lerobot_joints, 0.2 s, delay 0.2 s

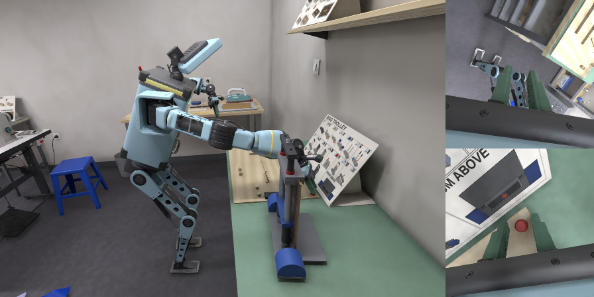R joints 107 40 -103 59 69 -52 -124, 705 -415 819, 43 -19 -88, -42 -91 -1, 33. L joints 90 115 -83 120 -51 60 10, 292 457 935, 20 -55 -81, 29 -76 58, 23. Torso joints 418. Base. Camera 337 -1248 1403, -1 91 -40, 100 -2 -7
{"right_j1.pos": 106.7, "right_j2.pos": 39.7, "right_j3.pos": -102.9, "right_j4.pos": 58.9, "right_j5.pos": 69.2, "right_j6.pos": -51.8, "right_j7.pos": -123.9, "right_grip.pos": 30, "left_j1.pos": 90.0, "left_j2.pos": 115.3, "left_j3.pos": -82.7, "left_j4.pos": 119.8, "left_j5.pos": -51.0, "left_j6.pos": 60.0, "left_j7.pos": 9.7, "left_grip.pos": 21, "t1.pos": 417.6, "forward.pos": 0.0, "left.pos": 0.0, "turn_left.pos": 0.0}

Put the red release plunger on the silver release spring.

{"right_j1.pos": 105.6, "right_j2.pos": 38.6, "right_j3.pos": -102.9, "right_j4.pos": 56.8, "right_j5.pos": 69.2, "right_j6.pos": -51.0, "right_j7.pos": -124.4, "right_grip.pos": 30, "left_j1.pos": 90.0, "left_j2.pos": 115.3, "left_j3.pos": -82.8, "left_j4.pos": 119.8, "left_j5.pos": -51.0, "left_j6.pos": 60.0, "left_j7.pos": 9.6, "left_grip.pos": 21, "t1.pos": 417.6, "forward.pos": 0.0, "left.pos": 0.0, "turn_left.pos": 0.0}
